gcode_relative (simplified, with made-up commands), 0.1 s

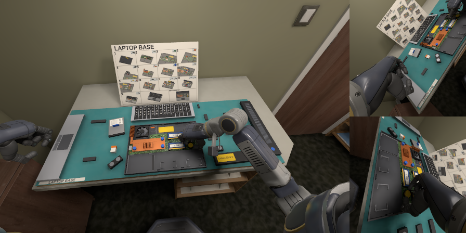R 418 -102 874, 0 0 -100, 49 87 0, 12, tips 18 28 107, 18 65 108, 6 44 67, -10 42 59, -21 40 53. L 348 356 1042, 0 0 -100, -90 43 0, 7, tips 18 -31 106, 18 -63 108, 6 -44 74, -10 -40 66, -21 -39 60. Base. Camera 110 -6 1430, 65 -6 -76, -9 -100 0

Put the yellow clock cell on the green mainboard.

T1 G91 G1 X0.0 Y0.1 Z1.4 A0.0 B0.0 C0.0 S12.9
T1 M100 (middle) 0.0 -0.3 1.2
T2 G91 G1 X0.0 Y0.0 Z0.0 A0.0 B0.0 C0.0 S7.7
